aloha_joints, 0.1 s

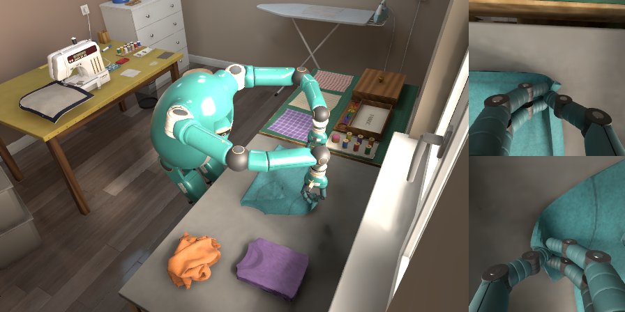R joints 106 39 -71 56 -92 89 40, 645 -135 43, -2 0 -100, -100 1 2, 0, tips 0 -4 141, 12 7 145, -12 5 145. L joints 103 57 -77 90 -90 83 56, 551 159 28, -2 -1 -100, 100 0 -2, 0, tips 0 5 142, 12 -6 145, -12 -6 145. Torso joints 391. Base. Camera 899 -1113 1066, -42 66 -62, 86 50 -5
[1.790, 0.987, -1.339, 1.579, -1.567, 1.444, 0.984, 0.00, 0.000, 0.005, 0.142, 0.012, -0.006, 0.145, -0.012, -0.006, 0.145, 1.847, 0.686, -1.248, 0.971, -1.613, 1.554, 0.691, 0.00, 0.000, -0.004, 0.141, 0.012, 0.007, 0.145, -0.012, 0.005, 0.145, 0.391, 0.000, 0.000, 0.000]

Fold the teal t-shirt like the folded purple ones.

[1.793, 0.993, -1.336, 1.586, -1.563, 1.450, 0.986, 0.00, 0.000, -0.010, 0.134, 0.012, 0.007, 0.139, -0.012, 0.007, 0.139, 1.855, 0.696, -1.244, 0.985, -1.608, 1.565, 0.699, 0.00, 0.000, 0.009, 0.135, 0.012, -0.005, 0.139, -0.012, -0.007, 0.139, 0.391, 0.000, 0.000, 0.000]
